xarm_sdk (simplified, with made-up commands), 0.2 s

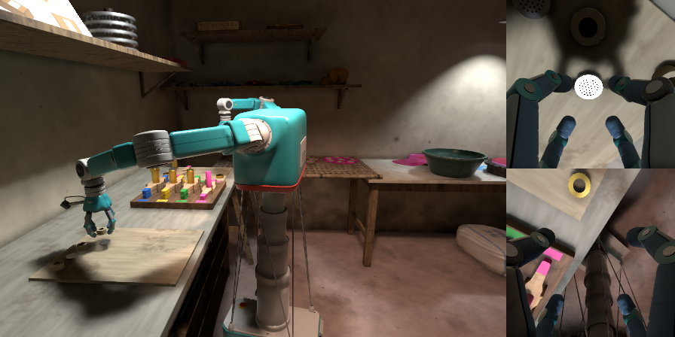R 344 -328 231, 0 -1 -100, -100 7 0, 87, tips 0 -50 123, 51 0 123, 0 50 123, -50 0 123. L 489 482 63, -1 0 -100, 100 -4 -1, 48, tips 0 31 123, 31 0 123, 0 -31 123, -31 0 123. Base. Camera -246 1202 499, 26 -93 -25, -96 -27 -1
right.set_servo_cartesian([343.9, -328.2, 231.4, -179.7, -0.3, -94.0])
right.set_gripper_position(584)
right.move_thumb(0.0, -50.3, 122.9)
right.move_index(50.7, 0.0, 123.3)
right.move_middle(0.0, 49.8, 123.4)
right.move_ring(-50.1, 0.0, 123.3)
left.set_servo_cartesian([489.0, 482.1, 63.2, -179.3, 0.1, 87.9])
left.set_gripper_position(326)
left.move_thumb(0.0, 30.9, 123.3)
left.move_index(31.1, 0.0, 123.3)
left.move_middle(0.0, -31.0, 123.2)
left.move_ring(-30.9, 0.0, 123.1)
base.move(0.0, 0.0, 0.0)

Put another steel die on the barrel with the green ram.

right.set_servo_cartesian([343.9, -328.1, 231.6, -179.7, -0.3, -94.0])
right.set_gripper_position(586)
right.move_index(50.9, 0.0, 123.3)
right.move_middle(0.0, 50.1, 123.4)
right.move_ring(-49.8, 0.0, 123.3)
left.set_servo_cartesian([488.4, 481.5, 58.1, -179.6, 0.1, 87.8])
left.move_thumb(0.0, 30.3, 123.2)
left.move_index(30.4, 0.0, 123.4)
left.move_middle(0.0, -30.2, 123.2)
